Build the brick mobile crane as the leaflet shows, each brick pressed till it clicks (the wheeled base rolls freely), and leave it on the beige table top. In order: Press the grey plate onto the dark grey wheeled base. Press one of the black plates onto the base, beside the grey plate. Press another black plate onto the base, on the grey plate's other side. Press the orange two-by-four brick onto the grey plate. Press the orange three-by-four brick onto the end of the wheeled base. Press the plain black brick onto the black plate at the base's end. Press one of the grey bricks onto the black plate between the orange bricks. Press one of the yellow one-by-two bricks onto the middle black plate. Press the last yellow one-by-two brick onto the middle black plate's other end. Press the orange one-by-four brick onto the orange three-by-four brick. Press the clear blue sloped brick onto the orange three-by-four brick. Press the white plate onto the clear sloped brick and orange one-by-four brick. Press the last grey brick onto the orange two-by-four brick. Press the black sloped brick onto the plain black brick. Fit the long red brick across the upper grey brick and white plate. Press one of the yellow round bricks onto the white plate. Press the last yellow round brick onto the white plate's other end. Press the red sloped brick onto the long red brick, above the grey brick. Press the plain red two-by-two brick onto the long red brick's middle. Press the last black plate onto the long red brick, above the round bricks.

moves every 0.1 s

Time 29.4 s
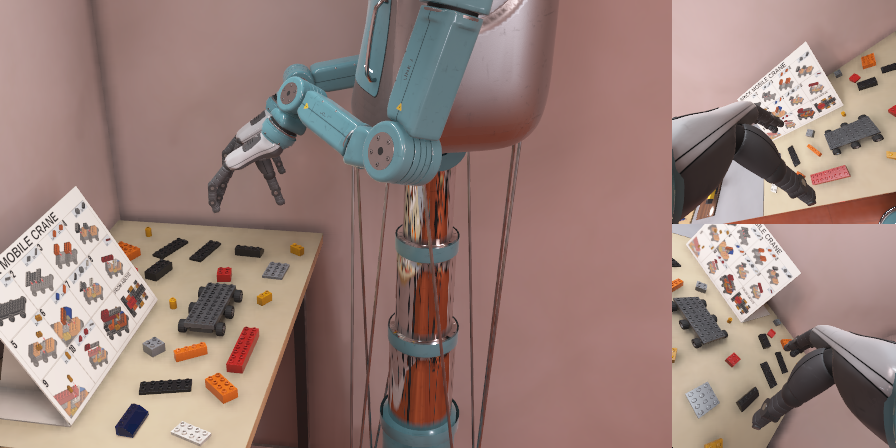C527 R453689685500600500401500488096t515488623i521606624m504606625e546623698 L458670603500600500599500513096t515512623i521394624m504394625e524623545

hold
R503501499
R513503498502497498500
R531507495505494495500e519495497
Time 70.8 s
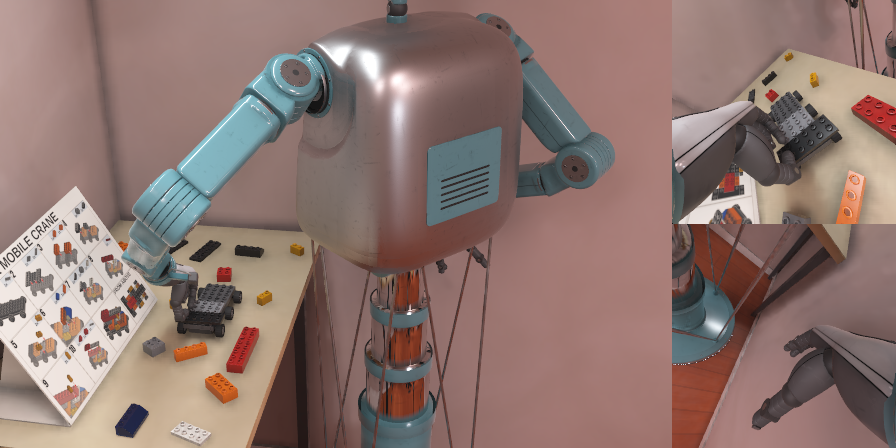C527 R573751684541591495422538551096t515488623i521606624m504606625e621664634 L423736612505600500482500402006t518469606i518440608m506456574e436642539

L510501497500501502500t500495500
L509500498501501503500t500504500i501504499
L509500498501500503500t501498497i502508496m500500498
L509500499501500502500t500499500i500501500m500500501
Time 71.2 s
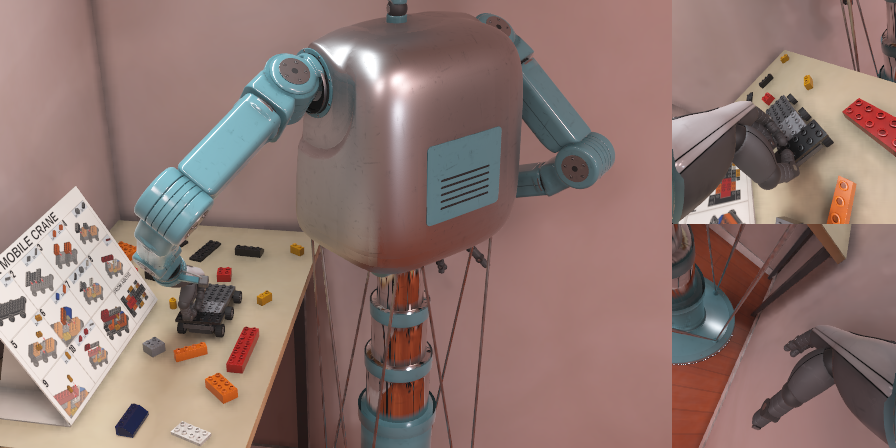C527 R573751684541591495422538551096t515488623i521606624m504606625e621664634 L427736611502600500482501402002t518468606i519444607m506457574e437641538

L506502499m500500501
L503505500t500498501
L500510499t500496498i500504498m500500499
L499513498t500498500i500499500m500499500
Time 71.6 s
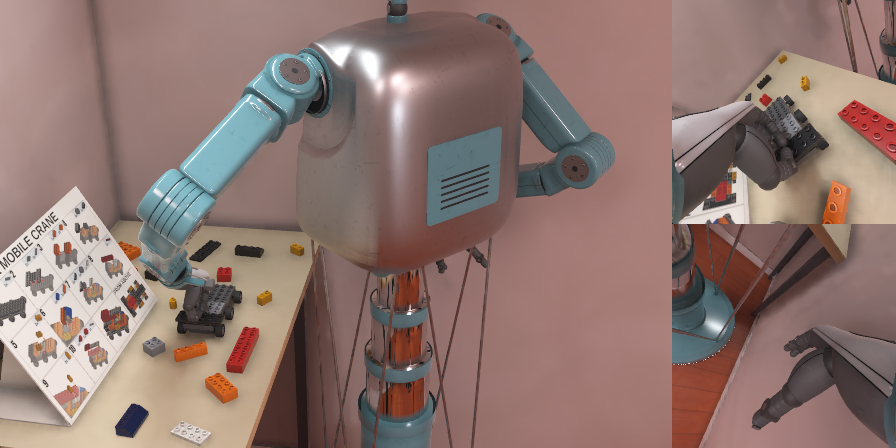C527 R573751684541591495422537551096t515488623i521606624m504606625e621664634 L428738611501600501482501402000t518464605i519445607m506457574e438642538

L499516495m500500501
L500518494499500500500i499495503m500500501
L500517494i499497503
L500515494t500503503i500499502m500500499
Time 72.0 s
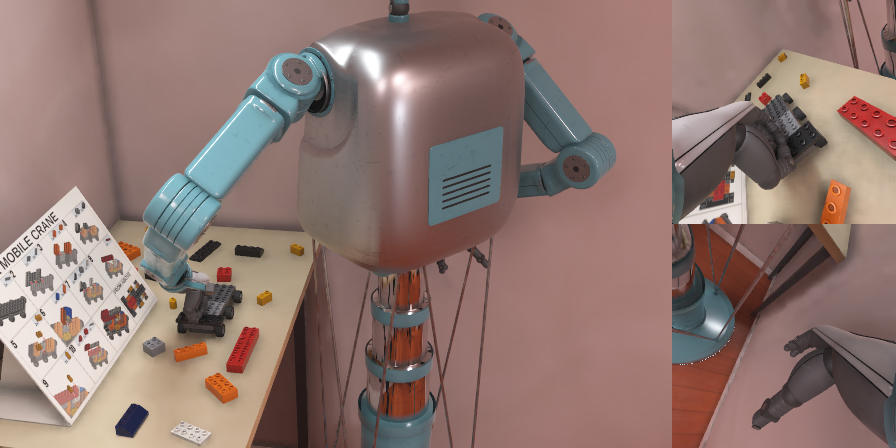C527 R573751684541591495422537551096t515488623i521606624m504606625e621664634 L428739611500600502482502402000t518460602i519444604m506456575e439644538

L500507496t500499502i500503501m500500497
L500498499t501496500i501506499
L501490500t501494499i501507499m500500497
L499484500m500500497
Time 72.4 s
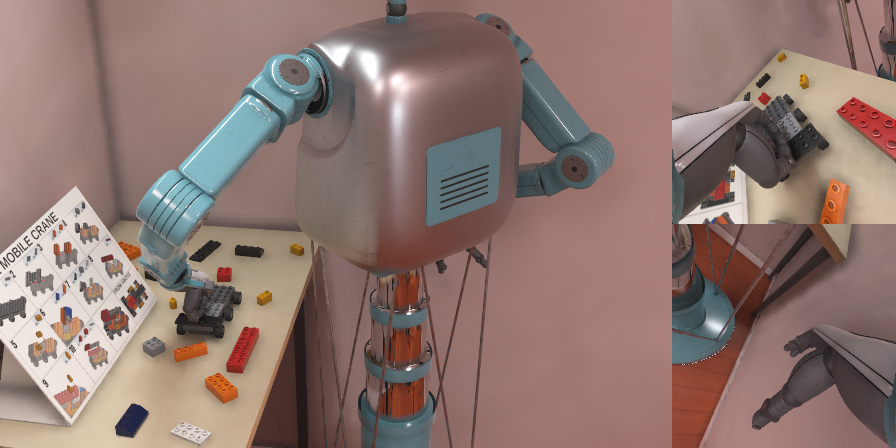C527 R573751684541591495422538551096t515488623i521606624m504606625e621664634 L428738611500600500482501402000t518459604i520448605m506456572e438641538

L491480494t500504503i499495503m500500502
L483479490t499504503m500500502e506487490
L486486492t499504502m500501503
L494494496m500500502
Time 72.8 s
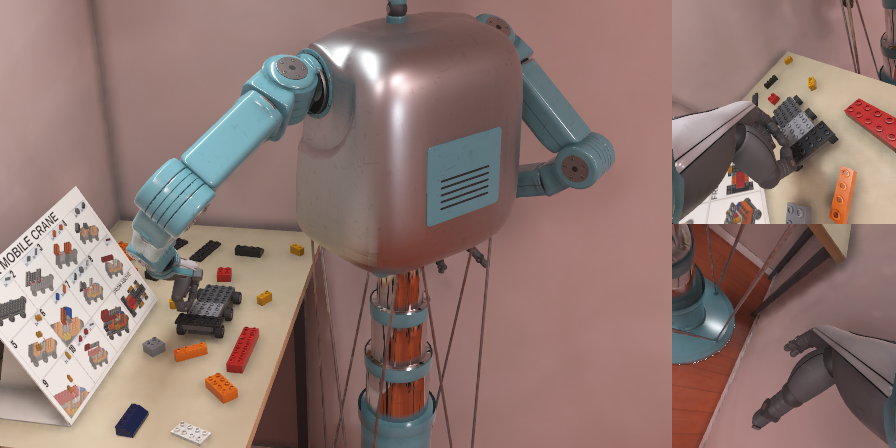C527 R573751684541591495422537551096t515488623i521606624m504606625e621664634 L424730608501600501482501402000t518462606i519443607m506457573e439636535

L499499499
hold
hold
hold
hold
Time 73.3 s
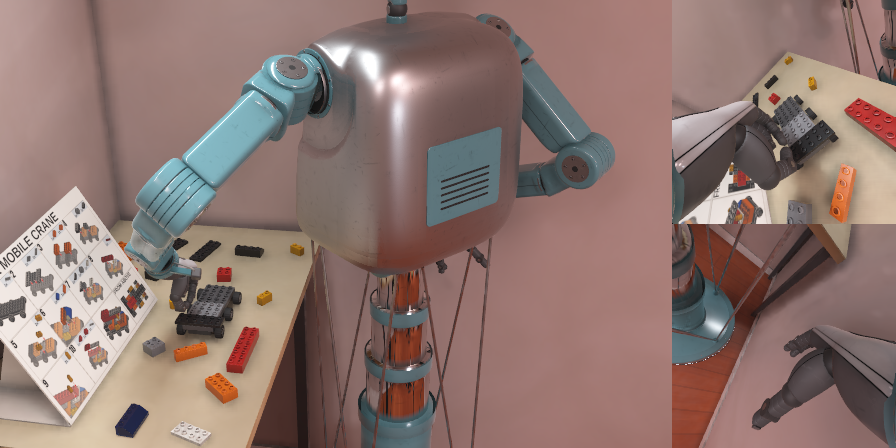C527 R573751684541591495422538551096t515488623i521606624m504606625e621664634 L423730608500600500482500402000t517463606i519443608m506457574e439636535

L501491505t500506500i499494500e503499498
L502482510500502500500t499511500i498489500e505502498
L502484514500514500500t499515501i498485500e499508504
L503491516500527500500t499512501i498487500e484510515
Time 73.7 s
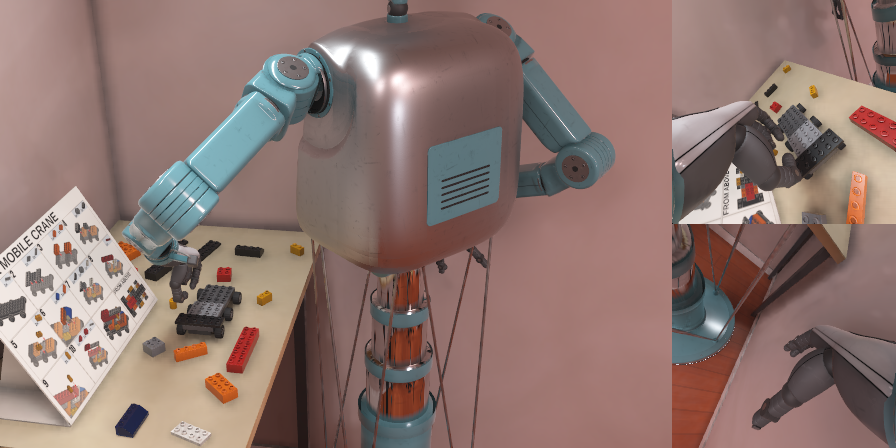C527 R573751684541591495422537551096t515488623i521606624m504606625e621664634 L424724612500600500469500405017t517475607i517430608m506457574e440637535

L503496518500536500500t499509502
L503499519500538500500t500505500
L503499520501537500500e473513534
L503499520501535500500t500501499e485525532
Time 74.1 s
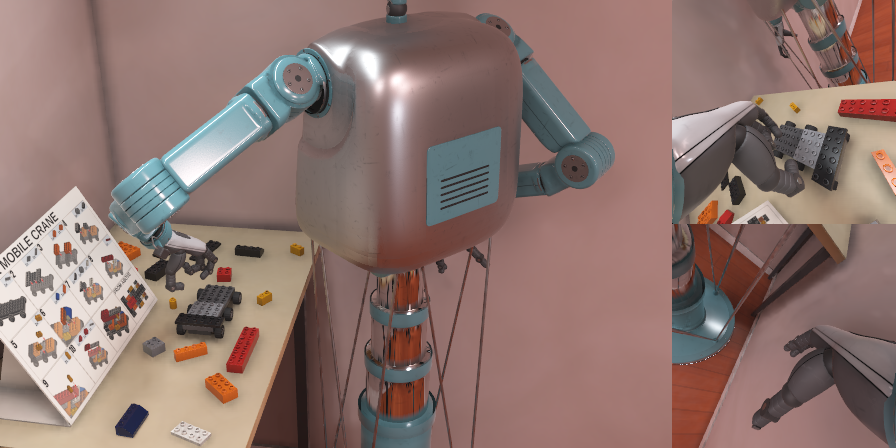C527 R573751684541591495422538551096t515488623i521606624m504606625e621664634 L425724620500600501425501434026t517482607i516425608m506457574e427641546

L504499523500536500500e491534536
L504499525500538500500
L504499527500539500500
L505499526500539500500
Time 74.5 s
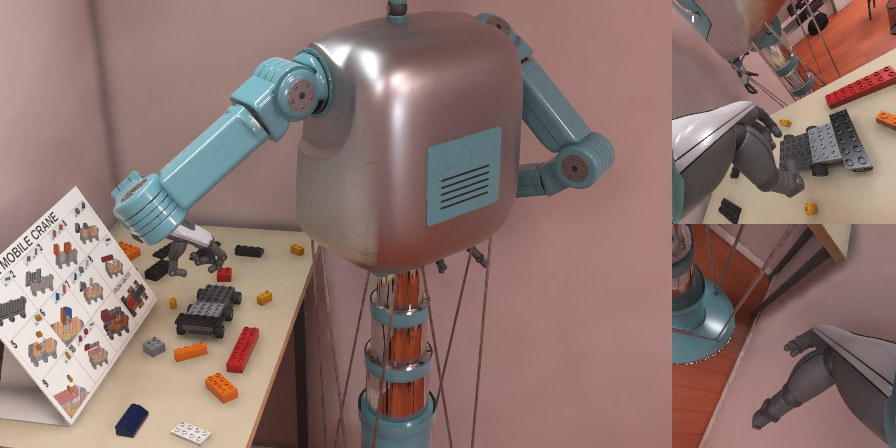C527 R573751684541591495422538551096t515488623i521606624m504606625e621664634 L427724630501600501402501483026t516482607i516425608m506457574e423654563

L504499526500539501500
L504499525500539501500
L503500523500539501500
L501500521500539500500e491499548
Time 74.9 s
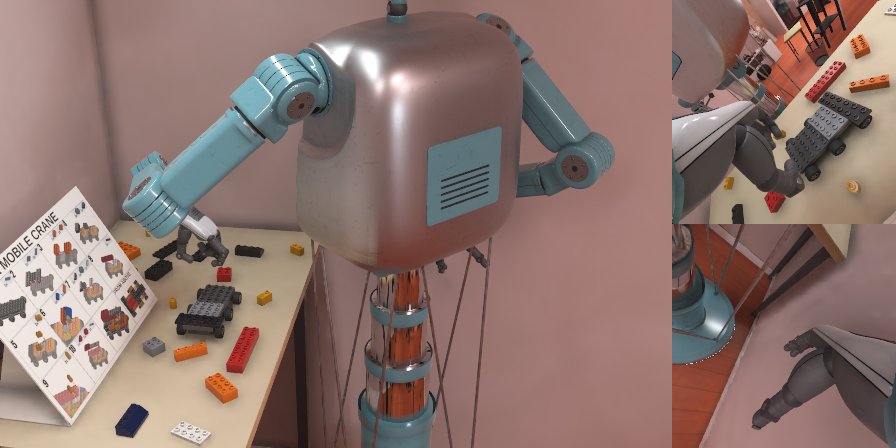C527 R573751684541591495422538551096t515488623i521606624m504606625e621664634 L428724639500600501405500532026t516482607i516425608m506457574e420662583

L498501522500539500500e487488548
L495502523500538501500e489484549
L493503524500538501500e493483548
L490504524500539501500e494480547
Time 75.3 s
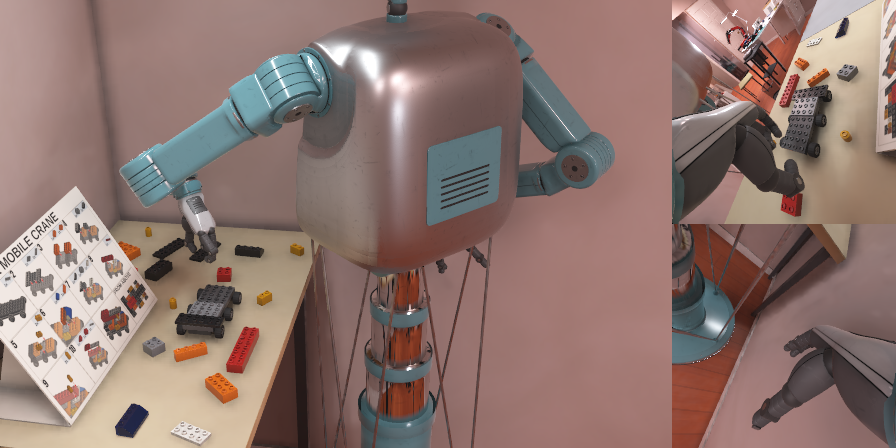C527 R573751684541591495422538551096t515488623i521606624m504606625e621664634 L426725648500600501436500577026t516482607i516425608m506457574e415657603

L487504523500539500500e497480543
L486505521500539500500e501484537
L486505520500539500500e505489529
L486505520500539501500
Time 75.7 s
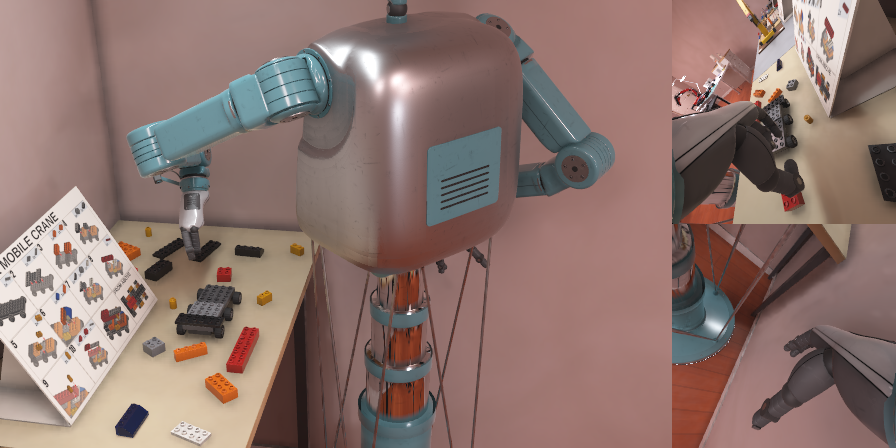C527 R573751684541591495422538551096t515488623i521606624m504606625e621664634 L419727658501600500495500600026t516482607i516425608m506457574e415650619

L486505520501539501500
L486505520501540500500
L486505520500540500500
L486505521500539501500
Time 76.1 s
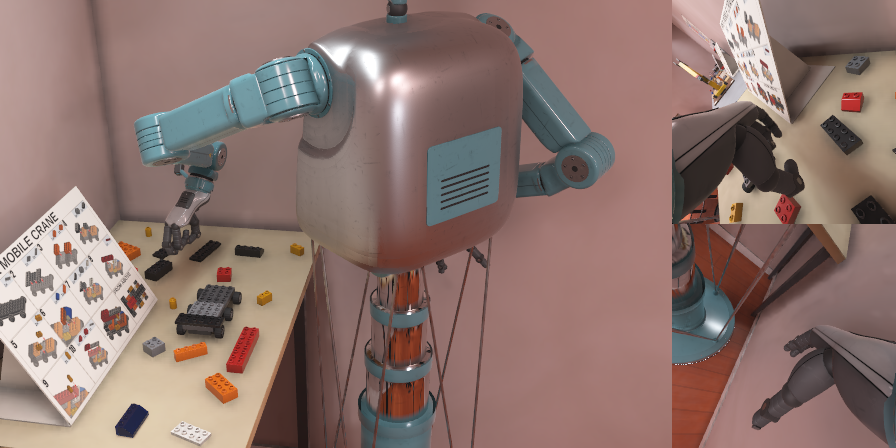C527 R573751684541591495422538551096t515488623i521606624m504606625e621664634 L412729666500600500550500587026t516482607i516425608m506457574e416648626

L486505521501539501500
L486505520501539500500
L486505520500539500500
L486505520500539500500
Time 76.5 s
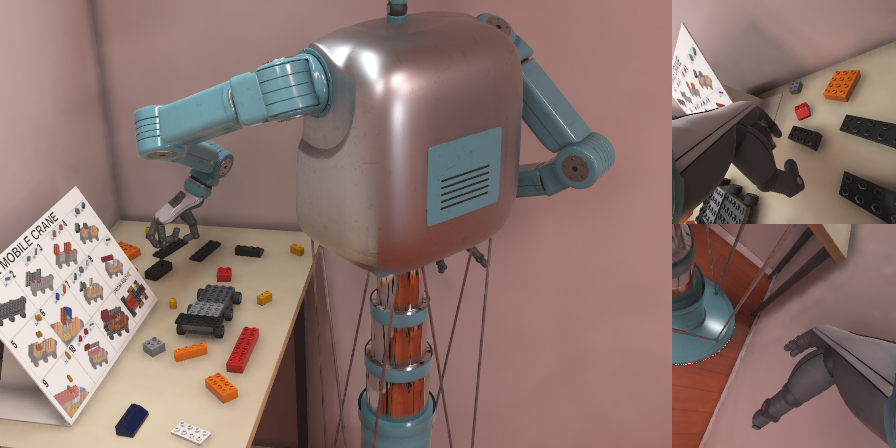C527 R573751684541591495422537551096t515488623i521606624m504606625e621664634 L407731673500600500585500553026t516482607i516425608m506457574e415645627

L486505520501540500500
L486505520501540500500
L486505519501539500500
L487505519501539500500
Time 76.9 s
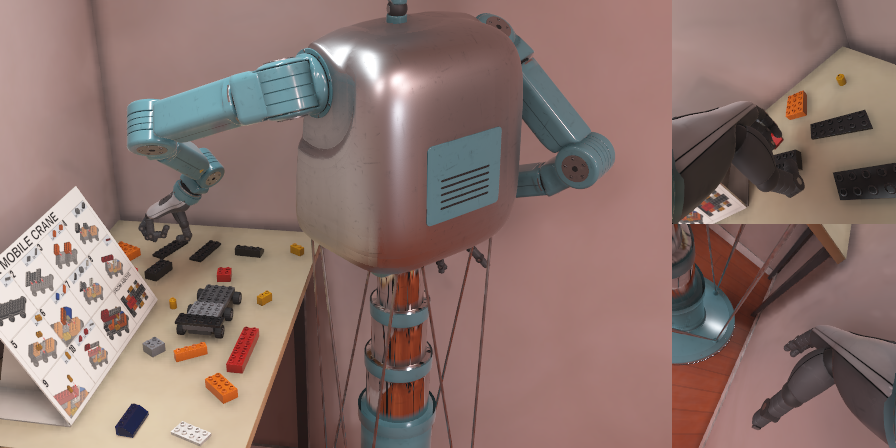C527 R573751684541591495422537551096t515488623i521606624m504606625e621664634 L400733682500600500600500491026t516482607i516425608m506457574e412641624

L488505516501538500500
L490504513501536500500
L491507511501526500500
L492511511501514500500
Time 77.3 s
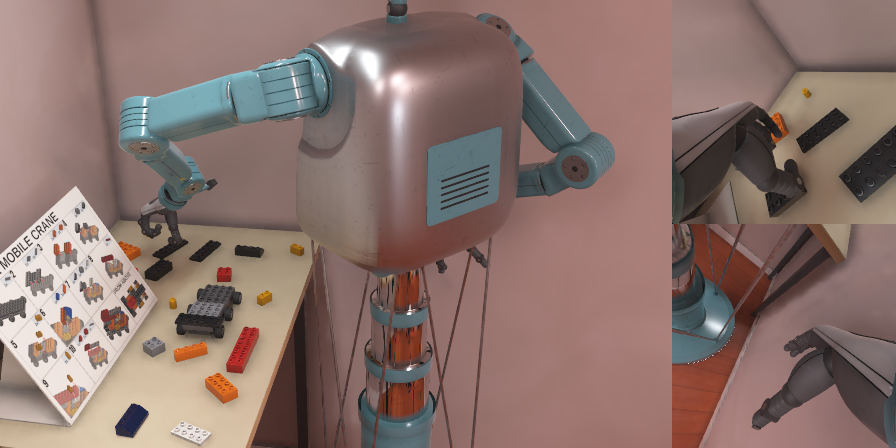C527 R573751684541591495422537551096t515488623i521606624m504606625e621664634 L396735687500600500587500451026t516482607i516425608m506457574e410639620

L494510509
L498505504500501500500
hold
hold
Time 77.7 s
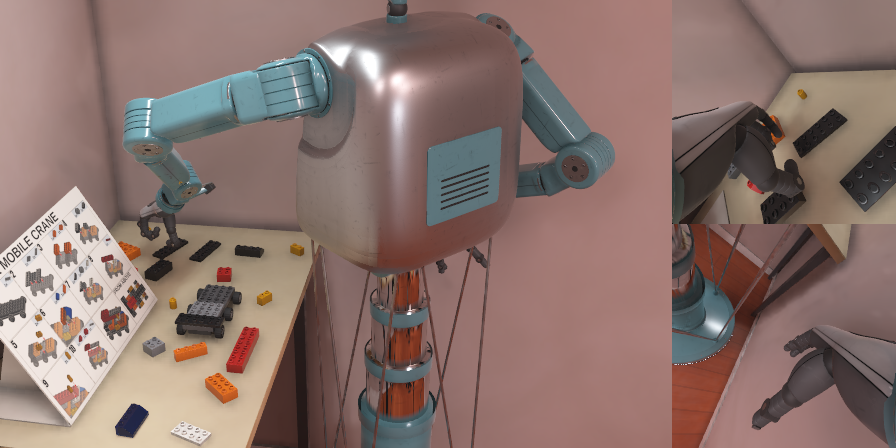C527 R573751684541591495422537551096t515488623i521606624m504606625e621664634 L395738689500600500585500447026t516482607i516425608m506457574e411641622

hold
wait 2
L497508505
L495516509
L496520509
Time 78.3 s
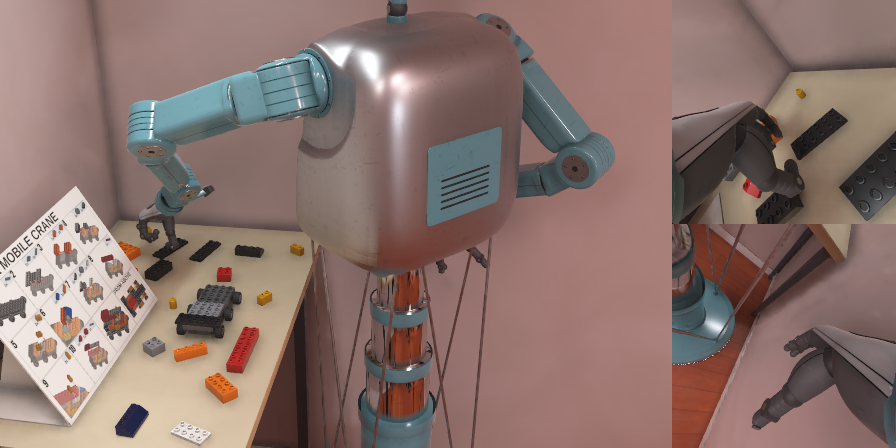C527 R573751684541591495422537551096t515488623i521606624m504606625e621664634 L394741691500600500585500447026t516482607i516425608m506457574e413643624

L497519505
L499517502
L500514501
L500509500
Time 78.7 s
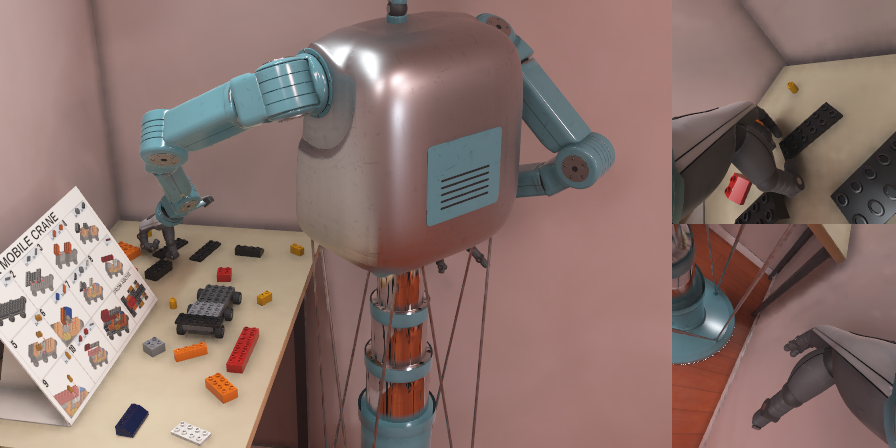C527 R573751684541591495422537551096t515488623i521606624m504606625e621664634 L393748692500600500585500447026t516482607i516425608m506457574e418649628

hold
hold
L500501500500499499500
hold
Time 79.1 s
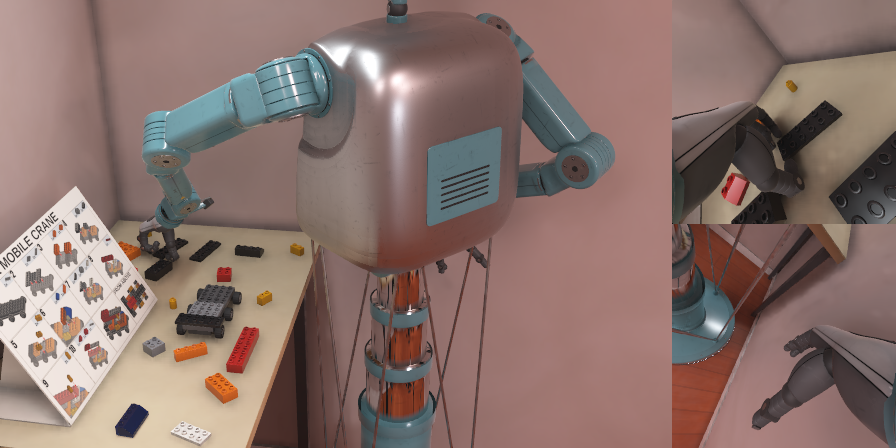C527 R573751684541591495422537551096t515488623i521606624m504606625e621664634 L393749692500600501585500448026t516482607i516425607m506457574e418649628

L500501500500500500500
hold
Li500499501
hold
Li500498501
hold
Lt500495500i500504501
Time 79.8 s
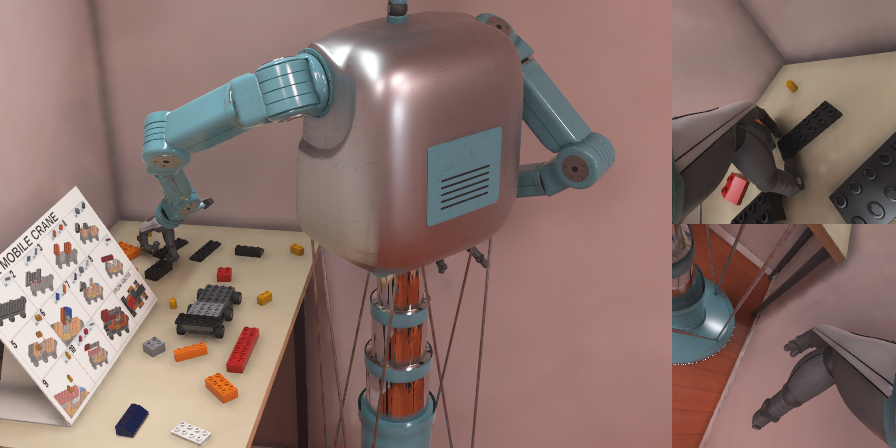C527 R573751684541591495422537551096t515488623i521606624m504606625e621664634 L393749692500600501585500448026t516482607i517425607m506457574e418649628

Li500505500
hold
Li501505500
Li501505500
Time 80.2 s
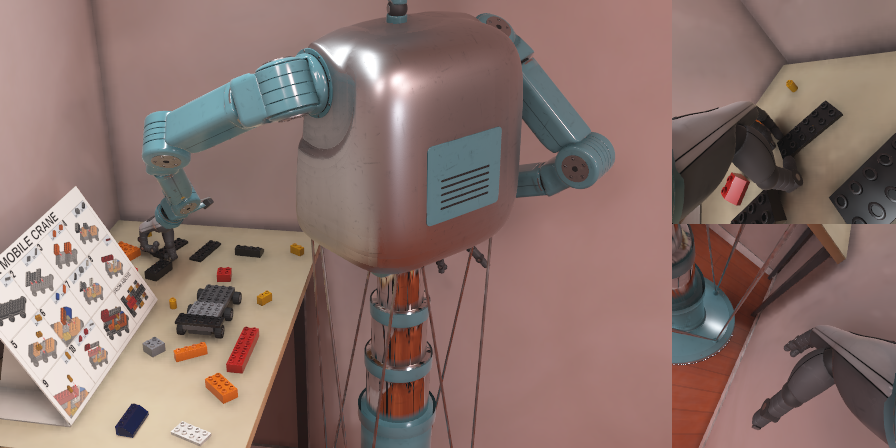C527 R573751684541591495422537551096t515488623i521606624m504606625e621664634 L393749692500600501585500448018t516477607i517431607m506457574e418649628

Lt500501500
Lt500503500i499500500
Lt500496499i500504499m500500499
Lt501489497i501508497m500500497
L500501500t502485495i503513494
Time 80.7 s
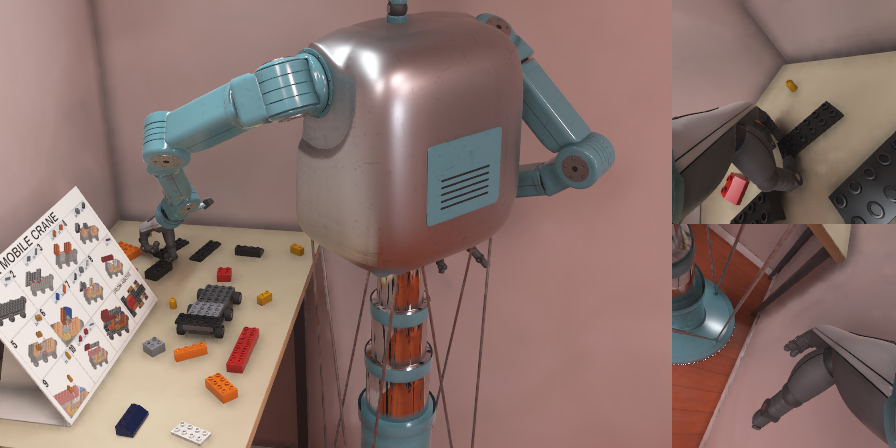C527 R573751684541591495422537551096t515488623i521606624m504606625e621664634 L393749692500600501585500448016t516476606i517434607m506457573e418649628

L500500500i502512494m500500497
L500497500t502485495i503514494m500500497
L500494500i502514494m500500497
L499491500m500500497
